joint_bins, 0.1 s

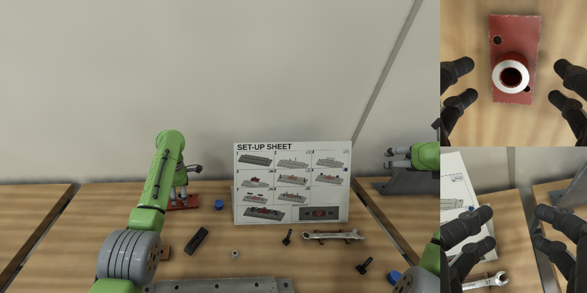R joints 46 8 96 28 62 -113 101, 556 -538 287, 70 -12 -71, -17 -99 0, 39, tips 18 -28 147, 18 28 147, -18 28 147, -18 -28 147. L joints -6 25 60 26 50 -134 61, 642 135 69, 9 -1 -100, -99 -9 -8, 78, tips 18 47 147, 18 -47 147, -18 -47 147, -18 47 146. Torso joints 675. Base. Camera 124 -4 659, 81 -2 -58, -2 -100 0

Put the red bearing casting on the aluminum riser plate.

128 128 128 128 128 128 128 80 128 128 128 128 128 128 128 128 128 128 128 128 129 136 120 121 126 132 125 158 128 128 128 128 128 128 128 128 128 128 128 128 128 128 128 128
